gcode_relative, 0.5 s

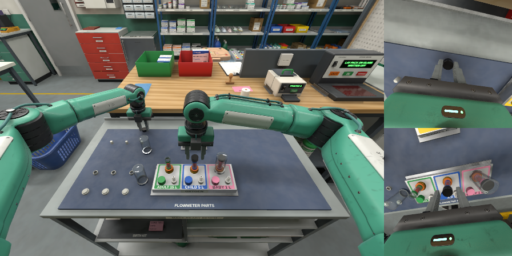R 487 -10 132, -2 0 -100, -1 -100 0, 42. L 746 257 33, 0 0 -100, -1 -100 0, 26. Base. Head 0 41. Camera 141 1 570, 75 0 -66, 0 -100 0

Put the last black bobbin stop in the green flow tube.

T1 G91 G1 X-9.9 Y-71.0 Z40.6
T2 G91 G1 X-58.0 Y-36.4 Z72.6 A0.0 B0.0 C0.0 S17.7
